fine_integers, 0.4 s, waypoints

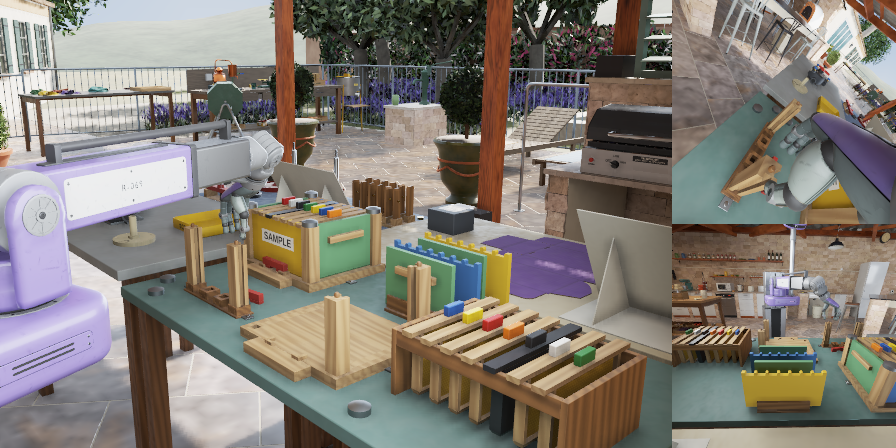R 700 147 986, 0 0 -100, 31 95 0, 50, tips 15 15 122, 21 80 123, 4 80 123, -12 81 120, -28 82 106. Base. Camera -455 -867 1398, 82 52 -25, 54 -84 0
70032,14717,98624,-5005,-31003,-23,4957,1483,1507,12210,2069,7954,12253,375,7974,12333,-1242,8074,11974,-2772,8198,10635,0,0,0

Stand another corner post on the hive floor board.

70147,14725,93380,-4778,-31040,-32,4997,1449,1430,12258,2066,7959,12251,378,7979,12330,-1243,8056,11973,-2771,8222,10671,0,0,1
